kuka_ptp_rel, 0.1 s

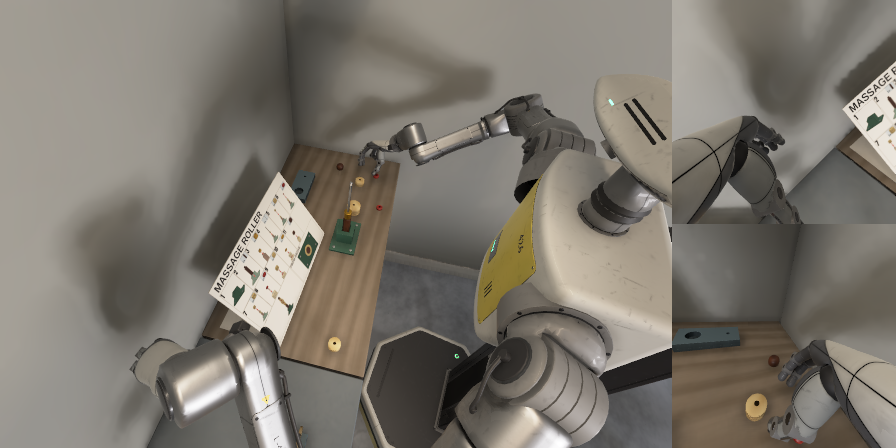R joints 2 73 -38 100 20 -27 94, 546 -522 72, 18 32 -93, 87 -49 -1, 51, tips 13 17 134, 25 84 135, 7 85 135, -11 44 72. L joints 23 53 -3 126 47 -97 35, 582 397 340, 0 0 -100, -100 0 0, 104, tips 9 10 133, 25 -112 135, 7 -113 135, -11 -113 131. Torso joints 843. Base. Camera 302 432 982, 21 -56 -80, -91 -40 4

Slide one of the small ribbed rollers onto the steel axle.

R: GRIP(51.7)
